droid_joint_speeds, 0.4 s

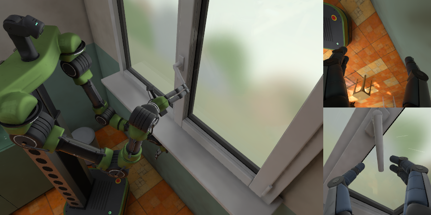R joints -2 47 117 68 -107 33, 634 -8 1494, 69 72 10, 46 -53 71, 57, tips 0 -38 145, 12 36 147, -12 36 147. L joints -17 10 80 -19 -51 -149, 581 95 802, 3 -2 -100, 99 12 2, 126, tips 0 75 145, 12 -74 147, -12 -74 147. Torso joints 688. Camera 632 -682 2081, -8 69 -72, 99 11 0

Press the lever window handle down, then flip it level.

[-0.13, -0.10, 0.01, -0.07, 0.12, 0.07, 0.55, 0.000, 0.000, 0.000, 0.000, 0.000, 0.000, 0.000, 0.000, 0.000, 0.00, 0.00, 0.00, 0.00, 0.00, 0.00, 0.00, 0.000, 0.000, 0.000, 0.000, 0.000, 0.000, 0.000, 0.000, 0.000, 0.000]
